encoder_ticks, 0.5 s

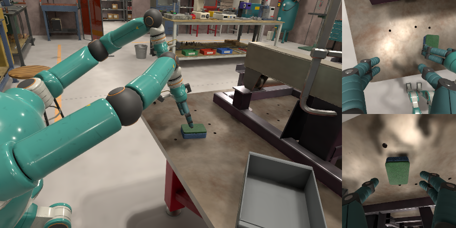R joints 149 19 -87 46 92 -86 -25, 673 102 840, 37 -3 -93, 10 99 1, 89, tips 0 -53 145, 12 53 146, -12 53 146. L joints 143 73 -67 78 -86 104 -58, 634 264 956, 29 -3 -96, -10 -99 0, 83, tips 0 50 146, 12 -49 147, -12 -50 147. Torso joints 206. Camera 371 -652 1268, 26 85 -46, 96 -27 5
3739,2259,1059,2568,3090,1066,1760,89,0,-53,145,12,53,146,-12,53,146,3674,2882,1285,2940,1075,3237,1394,83,0,50,146,12,-49,147,-12,-50,147,206

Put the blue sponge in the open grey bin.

3705,2230,1013,2504,3102,1119,1732,64,0,-34,145,12,37,147,-12,37,147,3692,2886,1256,2940,1088,3225,1393,82,0,50,146,12,-49,147,-12,-49,147,205
